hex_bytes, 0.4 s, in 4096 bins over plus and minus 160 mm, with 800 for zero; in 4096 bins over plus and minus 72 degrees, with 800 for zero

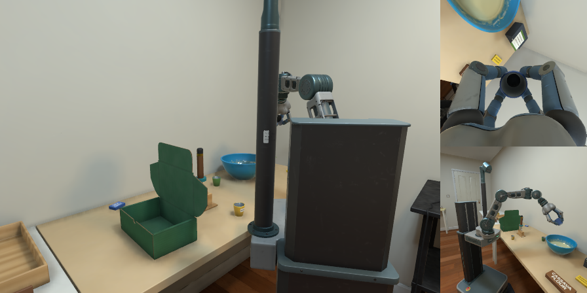R 330 145 1466, 13 72 68, 58 -61 54, 41, tips 0 -30 156, 30 0 157, 0 30 157, -30 0 157. Base. Camera 504, 0 20 98, 100 0 0

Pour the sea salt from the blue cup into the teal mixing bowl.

3359A857481770EC99D5C800800800800800800800800800800800800800800800
